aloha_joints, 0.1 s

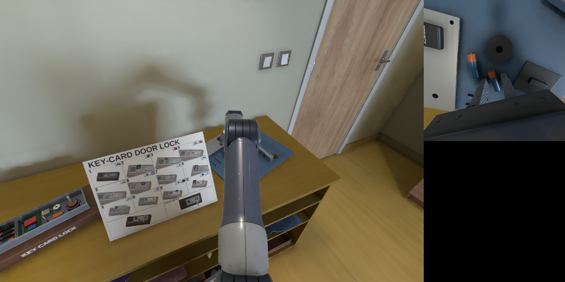R joints 37 73 37 0 71 13, 579 -385 24, 0 1 -100, -76 -65 0, 31. Torso joints 478. Base. Camera 13 105 734, 64 -43 -64, -55 -83 0
[0.640, 1.273, 0.637, 0.006, 1.237, 0.220, 0.28, 0.478, 0.000, 0.000, 0.000]

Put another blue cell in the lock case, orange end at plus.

[0.640, 1.274, 0.636, 0.006, 1.239, 0.220, 0.20, 0.478, 0.000, 0.000, 0.000]
